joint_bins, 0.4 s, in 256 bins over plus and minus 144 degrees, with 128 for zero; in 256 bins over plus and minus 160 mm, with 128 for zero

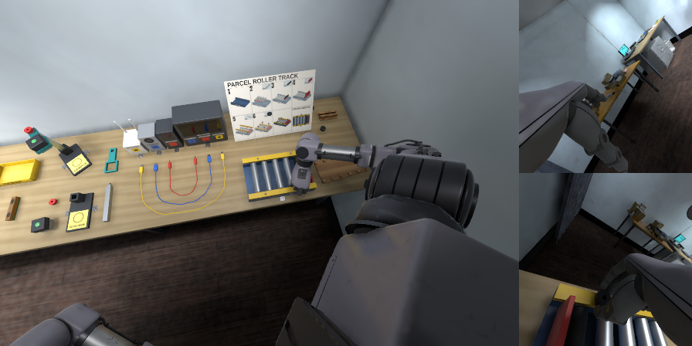R joints -31 44 107 75 -81 -108, 166 -382 79, 0 -1 -100, -37 93 -1, 26, tips 14 24 125, 22 66 125, 5 63 125, -11 40 66, -27 38 60. L joints 20 10 80 -54 -109 75, 436 496 297, -26 37 -89, 11 -91 -41, 96, tips 15 12 123, 26 -105 124, 5 -106 125, -16 -106 122, -40 -102 103. Torso joints 636. Base. Head -60 68. Camera 189 -49 924, 19 -32 -93, -87 -50 0

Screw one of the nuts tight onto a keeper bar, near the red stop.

113 134 133 131 166 159 19 128 140 126 127 121 127 128 128 127 128 127 126 128 128 125 128 128 128 128 128 128 255 128 128 128 128 128 128 128 128 128 128 128 128 128 128 128 128 128 128 128 128 128
